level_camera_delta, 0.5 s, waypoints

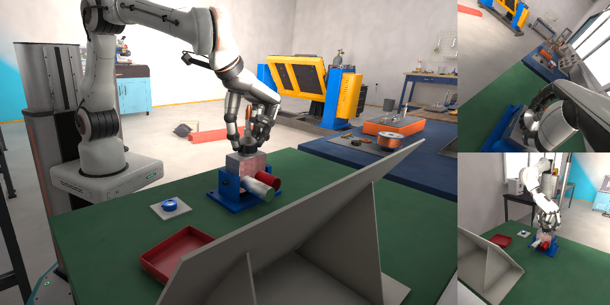R 54 220 692, 1 100 -1, 78 0 63, 47, tips 21 32 176, 33 101 178, 9 100 178, -14 61 79, -31 60 72. Camera 381, 1 34 94, 100 -3 0

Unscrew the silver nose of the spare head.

R500495500501423502485t502531492i498484496m500484496r500500500l501500500
